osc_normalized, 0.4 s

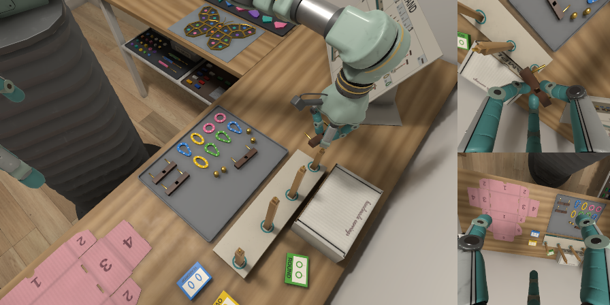R 452 23 436, 0 0 -100, 0 100 0, 142, tips 0 -82 147, 71 41 147, -71 41 147. L 543 539 178, 0 -3 -100, -100 -6 0, 16, tips 0 20 146, 12 -8 144, -12 -7 145. Base. Camera 742 191 690, -46 23 -86, 50 87 -3

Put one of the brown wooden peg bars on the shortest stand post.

[0.000, 0.000, 0.000, 0.000, 0.000, 0.000, -1.00, 0.000, 0.000, 0.000, 0.000, 0.000, 0.000, 0.000, 0.000, 0.000, 0.034, 0.038, -0.084, 0.034, 0.013, 0.322, 0.98, 0.000, 0.000, 0.000, 0.000, 0.000, 0.000, 0.000, 0.000, 0.000, 0.000, 0.000, 0.000]
